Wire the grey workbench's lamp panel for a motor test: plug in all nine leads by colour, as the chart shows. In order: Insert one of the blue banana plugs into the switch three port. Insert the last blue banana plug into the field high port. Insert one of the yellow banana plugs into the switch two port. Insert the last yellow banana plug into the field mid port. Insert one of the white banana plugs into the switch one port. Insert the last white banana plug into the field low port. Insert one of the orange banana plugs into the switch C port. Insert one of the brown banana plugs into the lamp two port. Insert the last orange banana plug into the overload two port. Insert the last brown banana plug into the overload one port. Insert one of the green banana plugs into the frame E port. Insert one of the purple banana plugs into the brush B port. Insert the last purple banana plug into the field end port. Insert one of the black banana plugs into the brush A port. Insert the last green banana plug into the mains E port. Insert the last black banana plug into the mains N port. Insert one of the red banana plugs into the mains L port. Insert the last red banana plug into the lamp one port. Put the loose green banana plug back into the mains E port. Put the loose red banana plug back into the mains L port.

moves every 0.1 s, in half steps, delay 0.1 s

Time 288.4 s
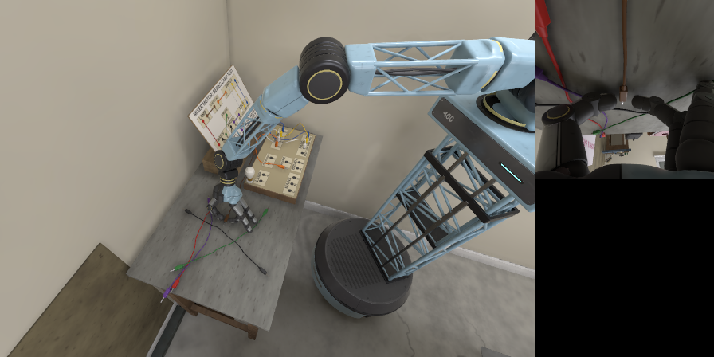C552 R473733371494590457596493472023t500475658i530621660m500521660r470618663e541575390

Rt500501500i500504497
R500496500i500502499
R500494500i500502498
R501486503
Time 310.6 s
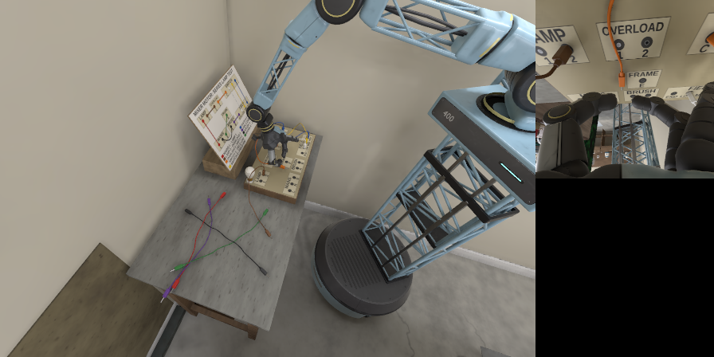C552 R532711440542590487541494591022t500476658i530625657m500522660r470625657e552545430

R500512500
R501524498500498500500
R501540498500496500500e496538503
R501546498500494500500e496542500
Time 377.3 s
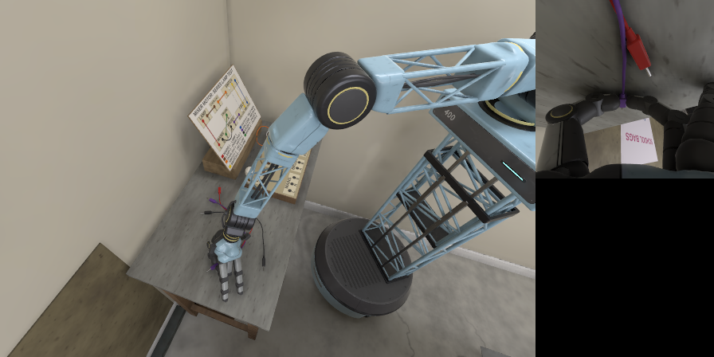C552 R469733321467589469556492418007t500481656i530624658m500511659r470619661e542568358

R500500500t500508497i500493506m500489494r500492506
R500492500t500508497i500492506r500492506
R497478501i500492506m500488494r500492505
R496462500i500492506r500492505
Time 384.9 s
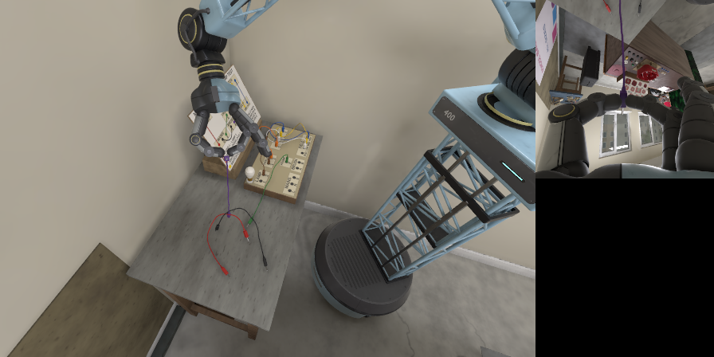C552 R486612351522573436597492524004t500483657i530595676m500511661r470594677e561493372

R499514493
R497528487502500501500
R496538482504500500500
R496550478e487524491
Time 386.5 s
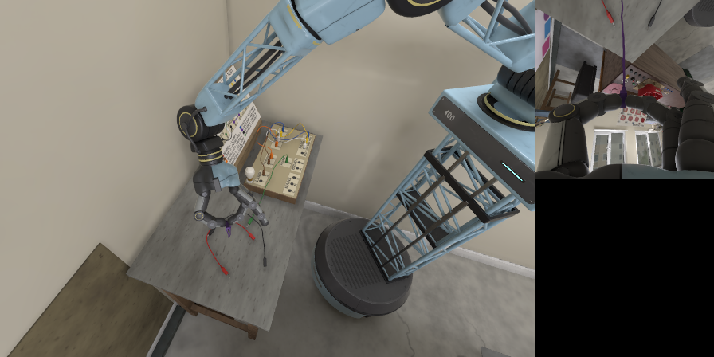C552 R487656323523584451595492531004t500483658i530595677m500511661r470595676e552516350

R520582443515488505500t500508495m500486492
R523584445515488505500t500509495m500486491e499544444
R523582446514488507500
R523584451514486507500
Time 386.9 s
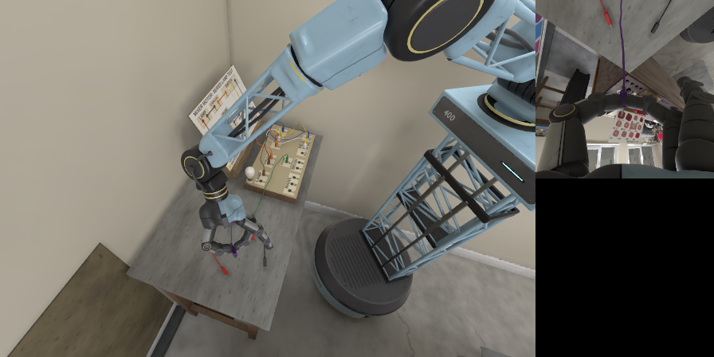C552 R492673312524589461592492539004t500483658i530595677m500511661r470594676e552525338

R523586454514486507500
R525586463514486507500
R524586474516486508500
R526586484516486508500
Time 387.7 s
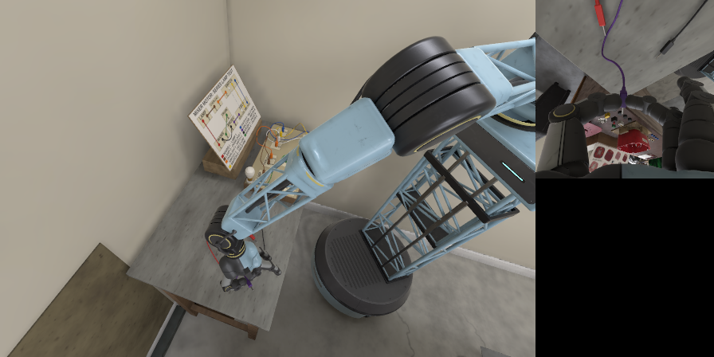C552 R502709303520597485582492556004t500483658i530594677m500511661r470594676e557549317

R524580492512488508500
R519568494510490507500
R512554495506494505500
R504542500503496504500
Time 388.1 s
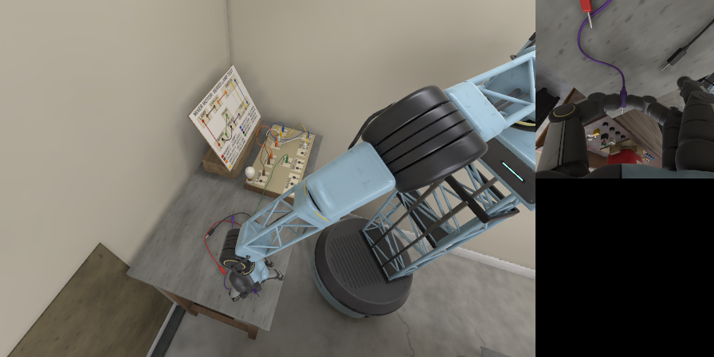C552 R506723302516598493579491561004t500483658i530595677m500511661r470594676e560560311

R502536501501498503500t500506496m500490494
R501530498t500504498i500499500m500493496
R503524499
R500516500
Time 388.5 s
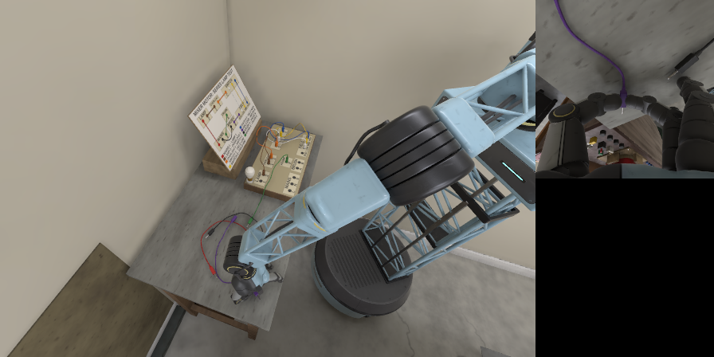C552 R506730302516599493578492562004t500483658i530593677m500511661r470594676e560566311

R499510502i500501500
R502506501t500505497
Rm500491495r500501500
Rt500506496m500490494
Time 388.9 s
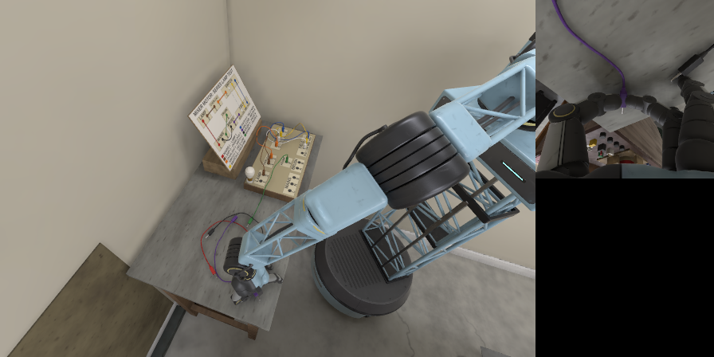C552 R506731302516599494578492562004t500483658i530596676m500511661r470594676e560567311

Rt500507496i500499500m500488493
Rt500508495m500487492
Rt500509495m500486491
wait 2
Rt500504498m500492496
Rt500500499i500500501m500499500
Rt500499500i500500501m500501500
Rt500499500i500499500
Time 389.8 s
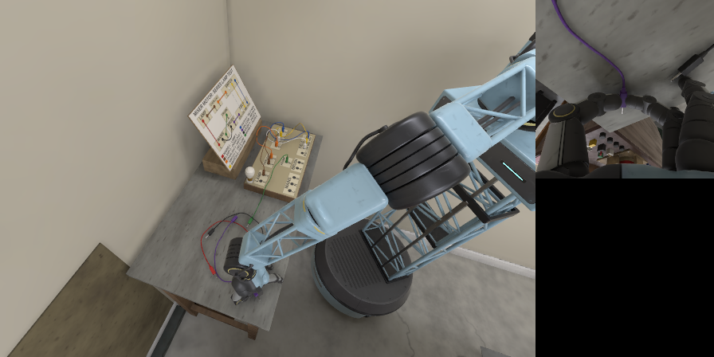C552 R506731302515599494578492562004t500483658i530596676m500511661r470595676e560567311

R500502500t500498500i500501499m500502500
Rt500498500m500502500
Rt500495500m500505500r500502499
Rt500492500i500507496m500510499r500515492
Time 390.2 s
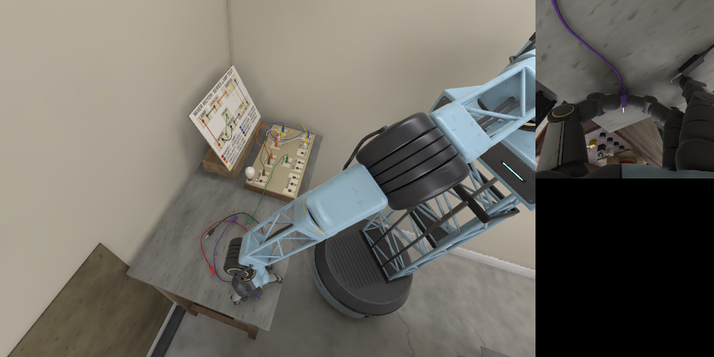C552 R506731302516599494578492562008t500481658i530598675m500513661r470595676e560567311

Rt500494500i500516491r500517491
Rt500497500i500518489m500506499r500516490
Ri500520486r500515489
Rr500513490
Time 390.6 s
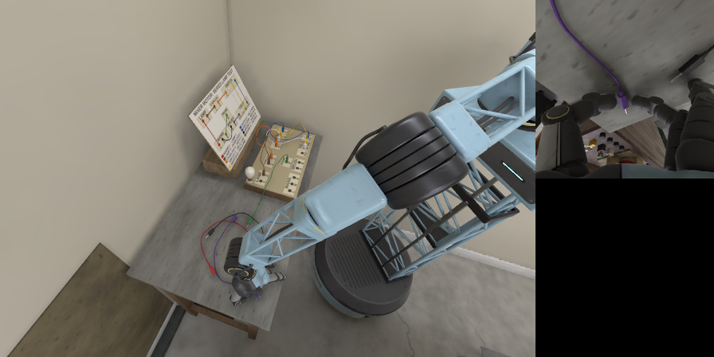C552 R506731302515599493578492562023t500475657i530613666m500522660r470612667e560567311

hold
Rr500505496
Rt500501500
Ri500501499
R500494500r500501499
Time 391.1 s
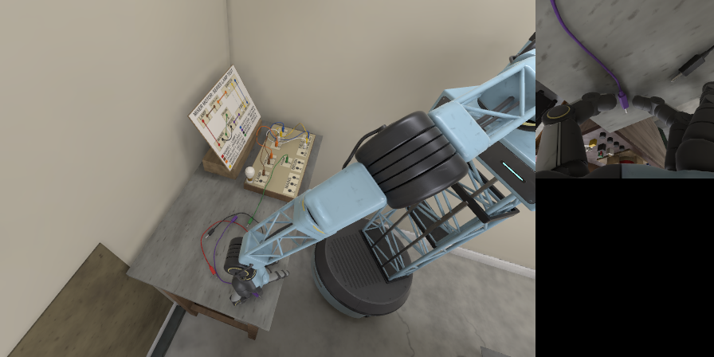C552 R506731302515599493578492562023t500476657i530624658m500522660r470624658e560567311

R500486500498500499500
R499476502494502495500
R500468504488502489500
R497466505479502485500
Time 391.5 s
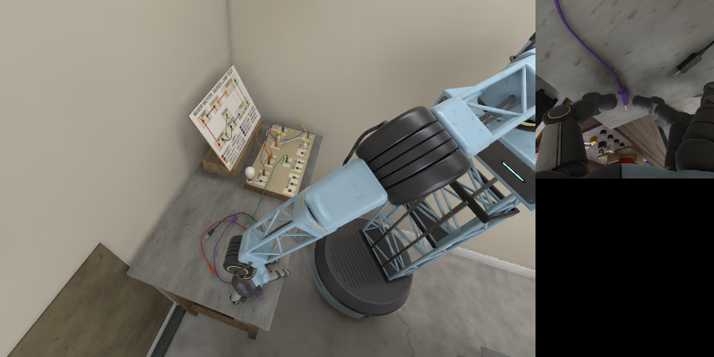C552 R506728302518598490579492561023t500476657i530624657m500522660r470624657e558564314

R496470504471502478500
R496478507471502478500
R499486506475502483500
R499492502483502489500
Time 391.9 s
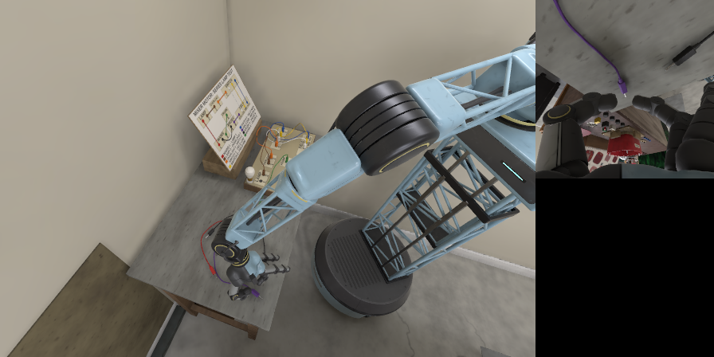C552 R506722302530592474578492562023t500476657i530624657m500522660r470624657e550564328

hold
hold
hold
hold
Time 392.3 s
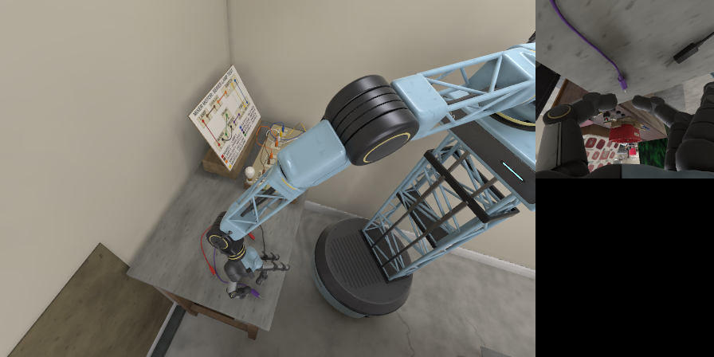C552 R506721302533589469579493561023t500476657i530624657m500522660r470624657e549565331

hold
R501510498501492498500
R504522497501486498500e501536498
R504538493501480498500e504556497
R504546493501476498500e509566496
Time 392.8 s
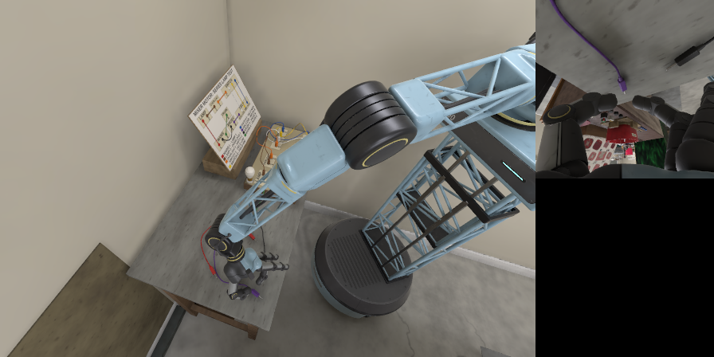C552 R506724302536589471574491566023t500476657i530624657m500522660r470624657e550572331

R504544496503480499500
R502534496502490501500
R500522500
R499514502
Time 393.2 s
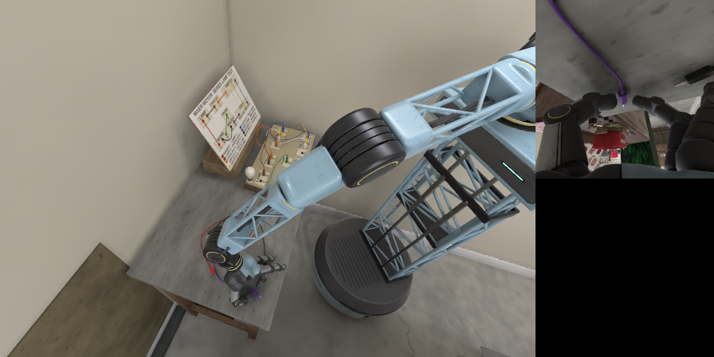C552 R507732301539589477566490574023t500476657i530624657m500522660r470624657e552582330

hold
R499506502500500500500
R501506503t500498502
hold
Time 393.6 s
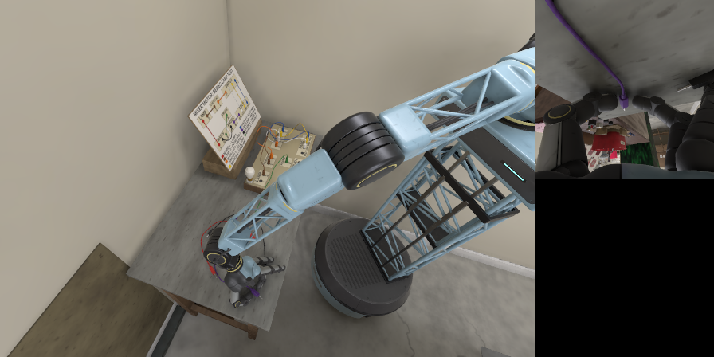C552 R507733301539589476566491575021t500478656i530624657m500522660r470624657e552582330

Rt500497503
hold
Rt500497504
hold
Rt500499503m500498500
R501508503t500503501m500495500
R501510503t500503501m500495500
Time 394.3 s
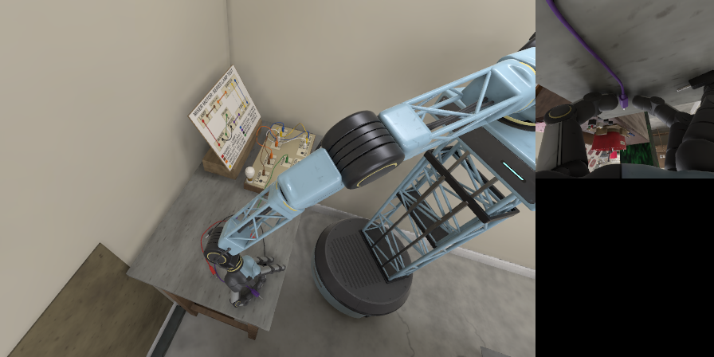C552 R507733301539589476566491575020t500478657i530624657m500521660r470624657e552582330

Rt500503501m500495500
Rm500495500
R504508504t500502501m500495500
Rt500502501m500495500
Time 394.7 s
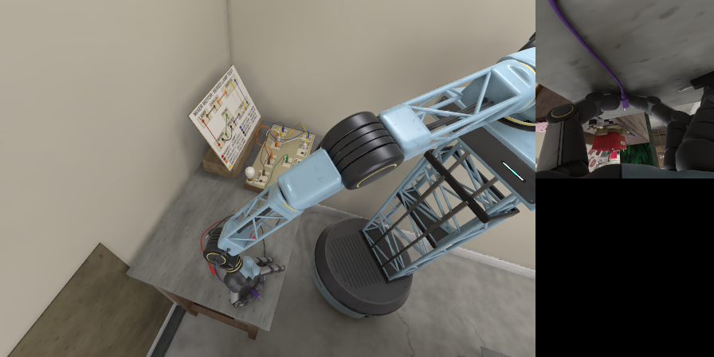C552 R506733300538589476566492575011t500481657i530624657m500515660r470624657e552582330

Rt500499501m500498499
Rt500502499i500496504m500494496r500496504
Rt500505497i500493506m500489493r500493506
Rt500507497i500493506m500488493r500493506
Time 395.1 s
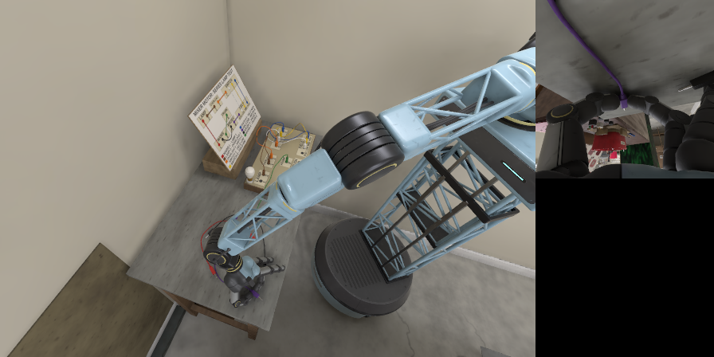C552 R506733300539589476566491575009t500481656i530624658m500513659r470623658e552582330

Rt500508497i500493506r500492506
Ri500492506m500489495r500492506
R504502502r500492506
R504494502i500492506r500492505
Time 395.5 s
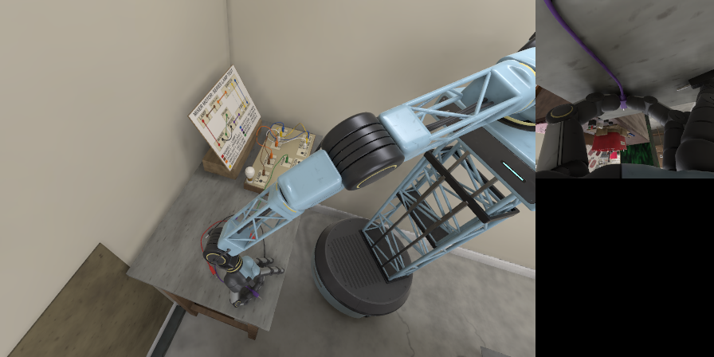C552 R506733301539589477566490574007t500481656i530621661m500512659r470613666e552582330

R502480501i500492506r500492505
R500464500i500492506r500492505
R500454500t500506497i500492505m500491496r500492505
R500454500t500504498i500492505m500495498r500493504
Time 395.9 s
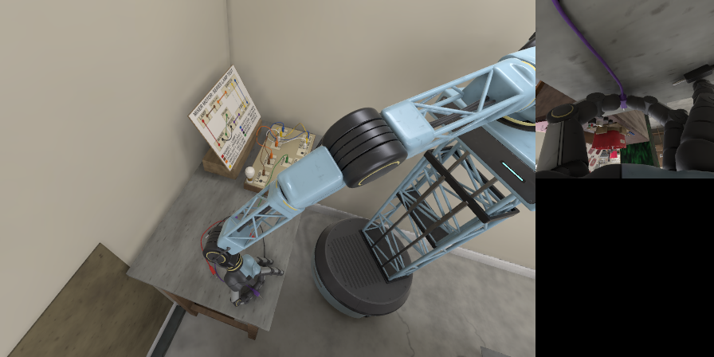C552 R507728301539589477566491574007t500482657i530612667m500512659r470604672e551575329

R500470500t500503499i500492505m500496499r500496502
Ri500492505
Ri500492505r500499500
Ri500494503r500498500
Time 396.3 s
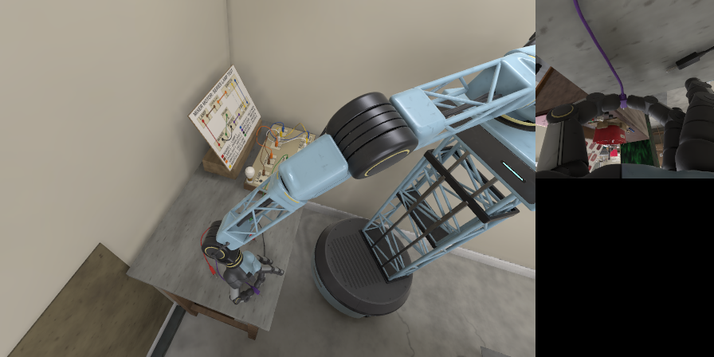C552 R507723301539589476566491574008t500481657i530602673m500513660r470599675e551571328

hold
Rr500497501
Ri500498501
hold
R499498502
R499492506498500499500
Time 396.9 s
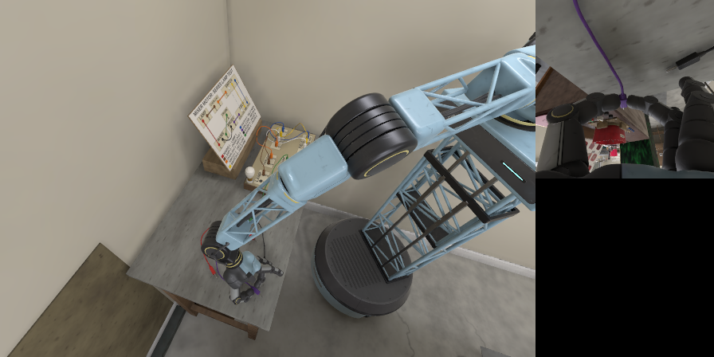C552 R507723301539589476566491574008t500481657i530596676m500513660r470595676e551571328

R496484512496502498500
R495468520496504496500
R494454530494506495500
R490438542491508491500e482452549
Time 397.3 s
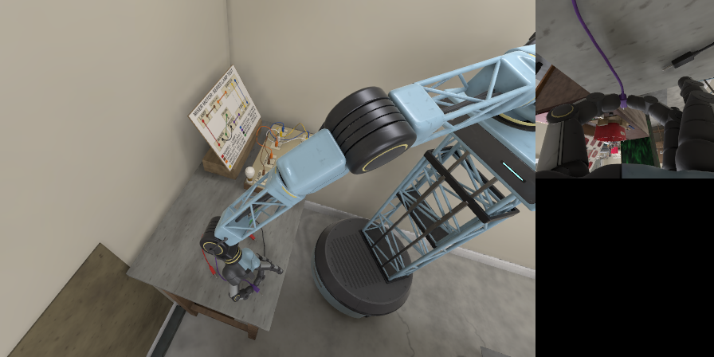C552 R506719304540588474567491573008t500481657i530596676m500513660r470595676e549566332

R488426550489510490500
R487418556488512489500t500504498i500499500
R488414555488512489500m500493497
R487414556488510489500t500506497m500492496
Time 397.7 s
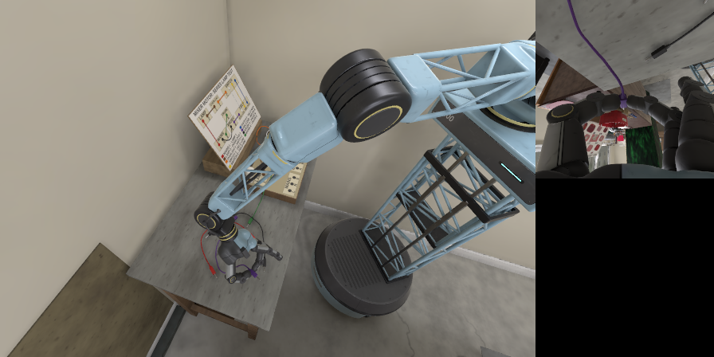C552 R504703313543583464572492568008t500481657i530595676m500513660r470595676e545554343

R486414558488510492500m500491495
R486414558492510494500t500507496m500490495
R487414556494510495500t500508496m500489494e498438553
R486414554496510498500
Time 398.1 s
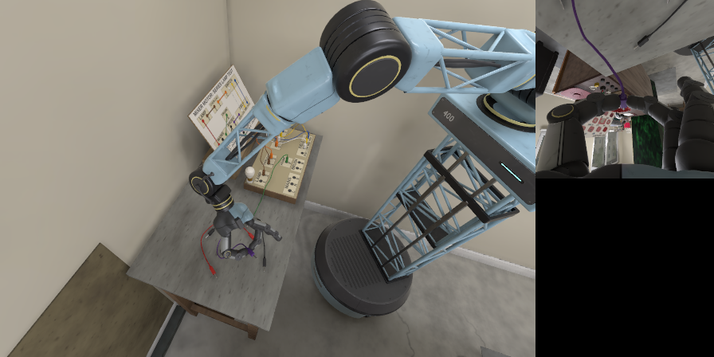C552 R500686324544578455577493563007t500482657i530595676m500512660r470595676e544541354

R487416556498510499500t500509495m500488494
R487414556502510501500
R487414556502508501500t500508496m500489495
R488414555503508504500t500509495m500487494
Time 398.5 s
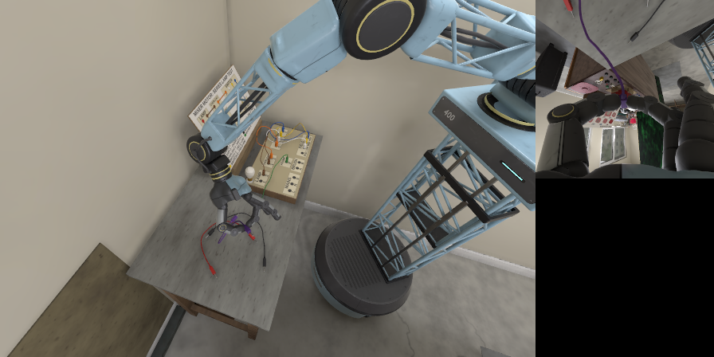C552 R497668335540578452582494557007t500482657i530595676m500512660r470595676e547526360

R489416557503510504500
R488416555505510503500
R488420550505508503500t500506497i500499500m500492497r500499501
R490426546505506503500t500505497m500493497
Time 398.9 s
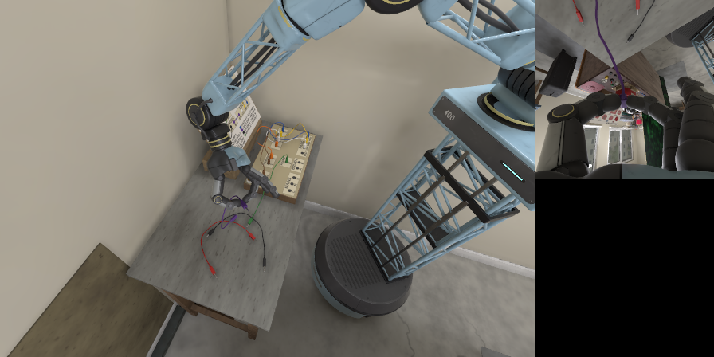C552 R494651347534580451586495551007t500482657i530595676m500512660r470595676e551512364

R491432545504506502500m500494498
R495438540505508503500t500504498m500495498
R499442533505508503500e526450511
R507446526507506504500m500494497
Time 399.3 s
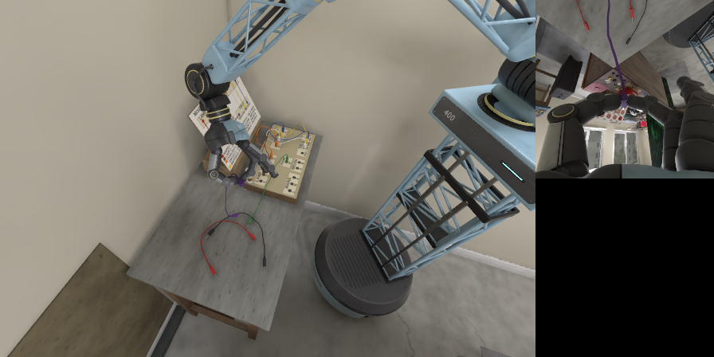C552 R492638355529583452589495546007t500482657i530594676m500513661r470594677e556502367

R515450523507506504500i500501500r500500499
R525458513509506505500
R538466501511508505500
R547474490513508505500t500505497
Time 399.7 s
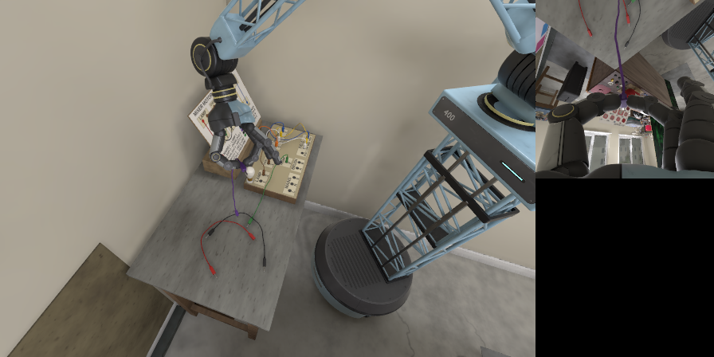C552 R496628359524586455591496542007t500482658i530595676m500513661r470594676e563490365

R554480487515506505500m500492496r500501500
R558490482515506505500t500507496m500491495
R563500478515506505500m500490495
R565512474515506505500t500508495m500488494
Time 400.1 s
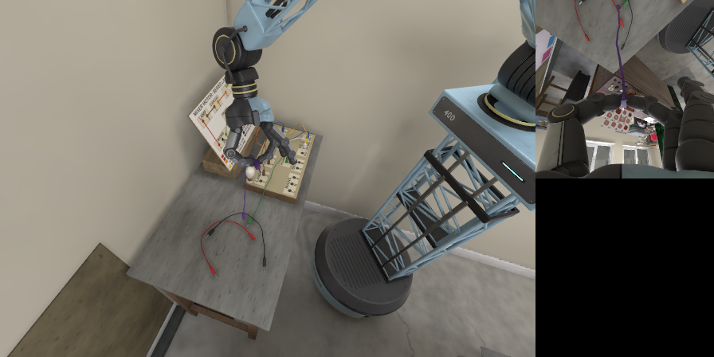C552 R507625357518591463593497536007t500482657i530595676m500512660r470595676e574479358

R562520475515506505500t500509495m500487494
R559528481518506505500t500508496m500489495
R556534486518506505500t500508495m500488494
R555540490518504505500t500509495
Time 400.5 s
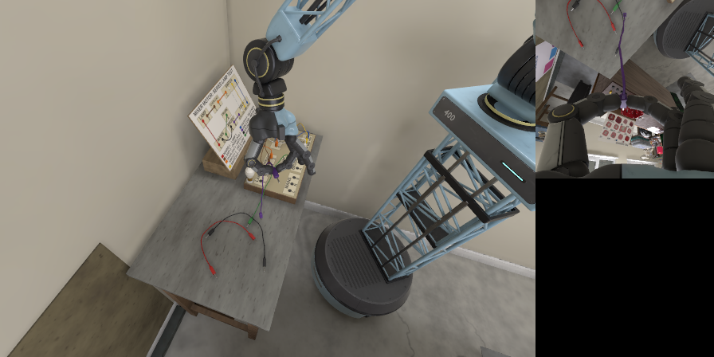C552 R520630353512595472595497532007t500482657i530595676m500512660r470595676e581474351

R551544497518502505500
R546548507518502505500
R540550518517502506500
R537550530519500507500
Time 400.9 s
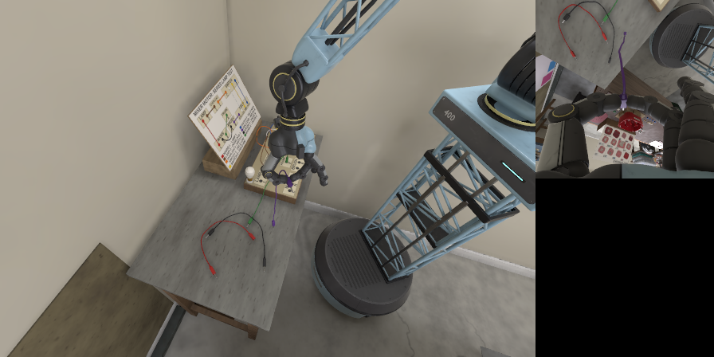C552 R529640353508598483596498530006t500483657i530595676m500512660r470595676e582474345

R533548537520500505500
R530548542521500506500
R529552548523500507500
R527554561525500508500
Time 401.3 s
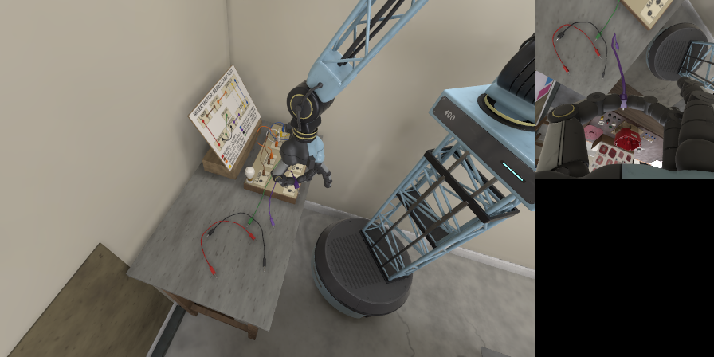C552 R536650362502600496596499530006t500482657i530595676m500512660r470595676e580478341

R526554569527500509500
R526554578529500508500
R525554580531500509500
R526554582531500509500
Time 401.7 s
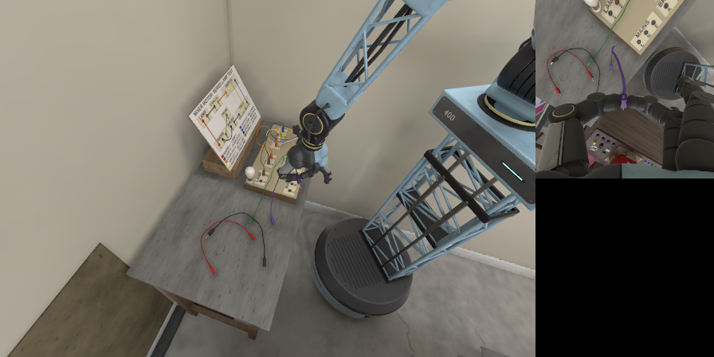C552 R540661377496599514596499530006t500482657i530595676m500512660r470595676e574486339

R526552587530498511500
R526552587530498511500e452558520
R525552589530498511500
R525552584530496511500
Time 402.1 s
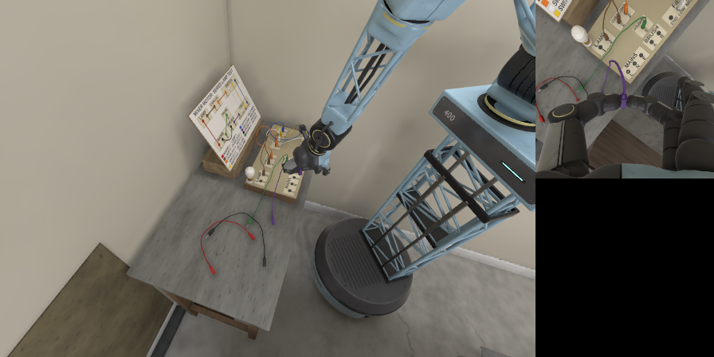C552 R544672395488593534595501531006t500482657i530595676m500512660r470595676e564498343

R525550584530494511500
R526550587532492512500
R524552586532492512500
R525554584533492514500
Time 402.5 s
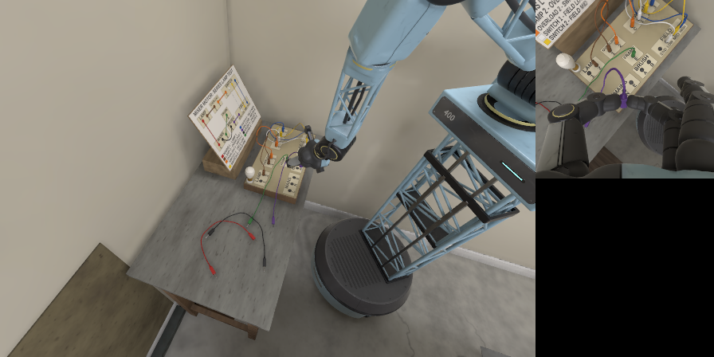C552 R549682413479583552594501535006t500483657i530595676m500512660r470595676e553516346

R524552586535494515500e452630523
R526552587535494515500e452630563
R523548583533494514500e458624591
R516534553521496511500e475586568
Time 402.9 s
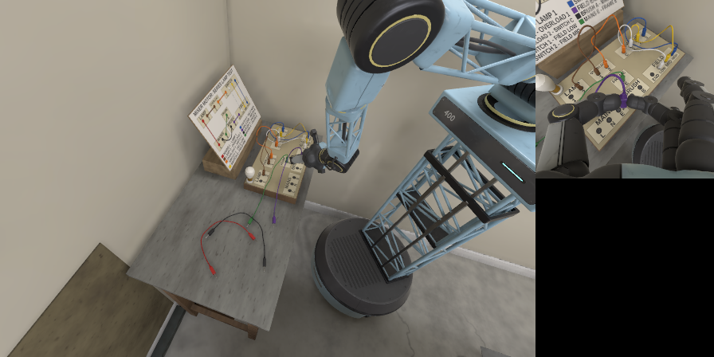C552 R553692431469567568592502540006t500483657i530595676m500512660r470595676e544541356

R508514520511498505500
hold
R501500498t500506496i500499500m500492496r500499500
Rt500504497m500495498
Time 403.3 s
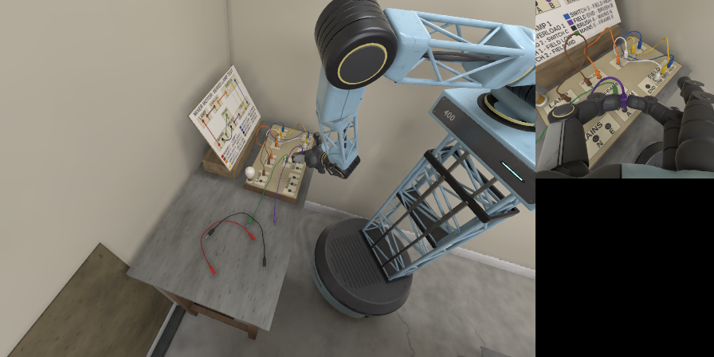C552 R554695435465560572591502542006t500483657i530595676m500512660r470595676e542546359

hold
R500500500
R499502502i500501500
hold
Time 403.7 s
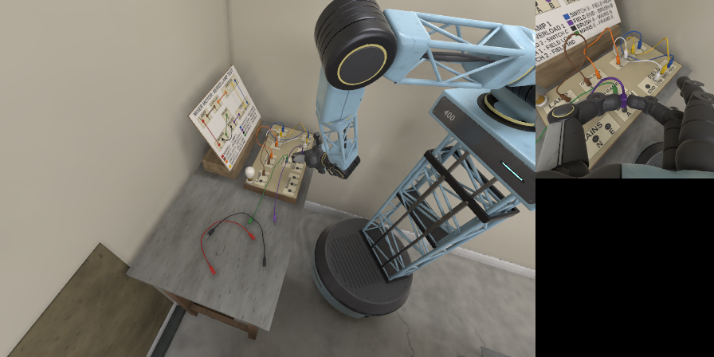C552 R554695435465560572591502542007t500482657i530594676m500513661r470594676e542546359

hold
hold
R509518527511498505500e493550523
R516538553521496511500e490604524
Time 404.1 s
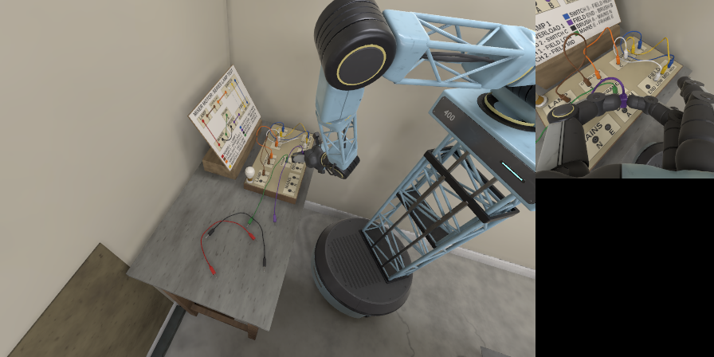C552 R553695436465560572591503542007t500482657i530595676m500513661r470594676e542549361

R520552562525496513500t500505497r500501500
R514548547521496511500t500506497m500492497
R511540528514496507500t500507496m500491496
R505534516507498504500m500490495
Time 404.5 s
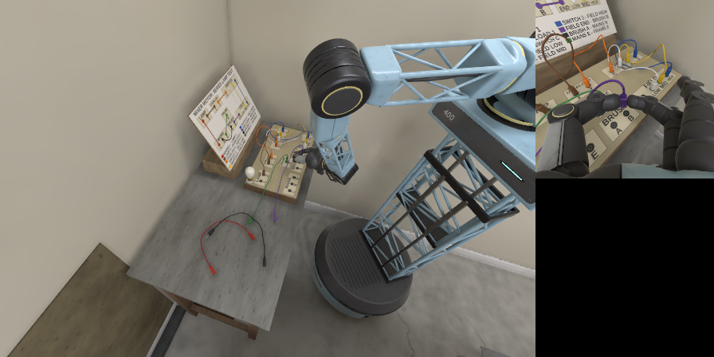C552 R556705447459546579589503545007t500482657i530595676m500513661r470595676e541572362

R501524507m500491496
R502516501t500504497i500499500m500495498r500499500
hold
R500502500
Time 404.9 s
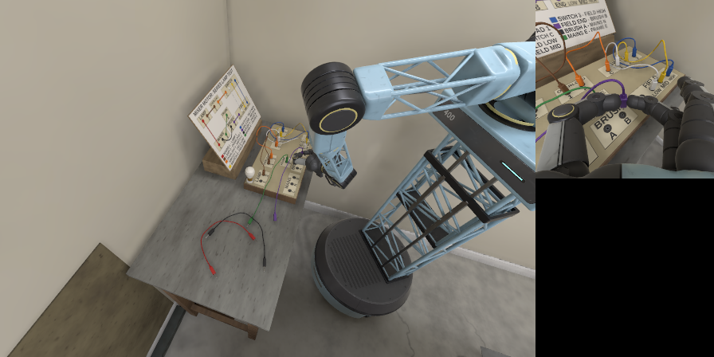C552 R557709449458544580589503545007t500482657i530594677m500513661r470594676e542577362

Ri500501500
hold
hold
hold
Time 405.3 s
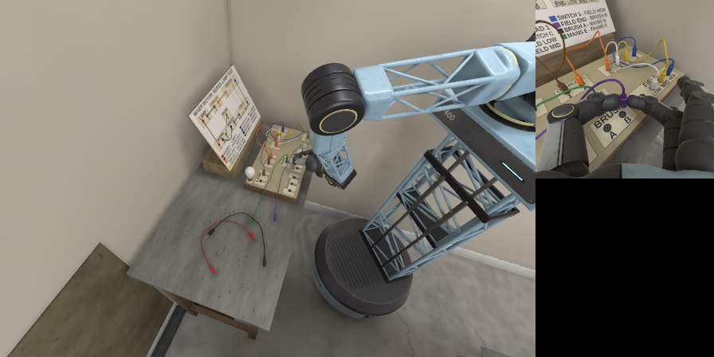C552 R556709449458544580589503545007t500482657i530595676m500513661r470594676e542577362

hold
R499498497
hold
hold
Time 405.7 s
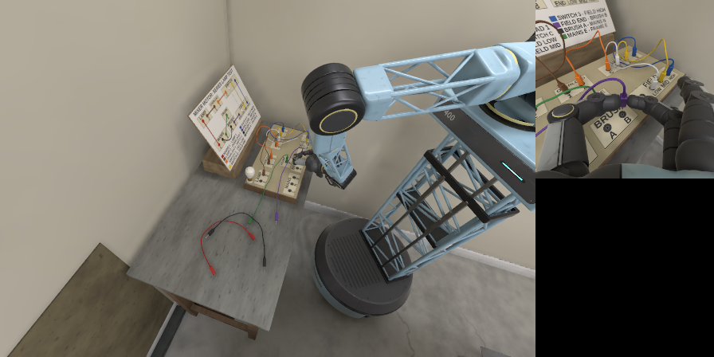C552 R556709448458544579589503545007t500483656i530595676m500513661r470594676e542576362

hold
R501508498500500496500e500502504
R500516496502500492500e501508503
R500522496500500491500
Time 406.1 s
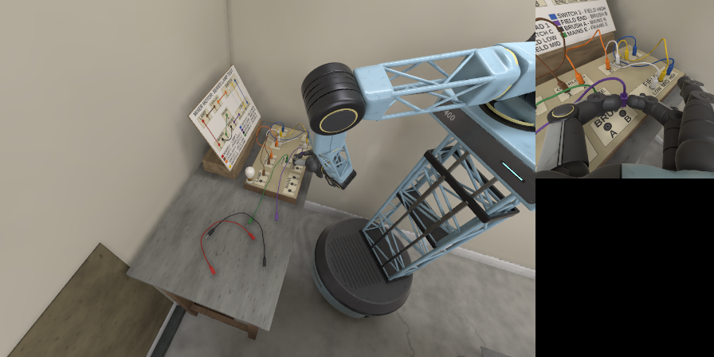C552 R556711448459545580589501545007t500483656i530595676m500513661r470594676e542577362

R499522497499500493500t500503499m500494497r500501500
R500518500500500496500
R499514502
R499512502
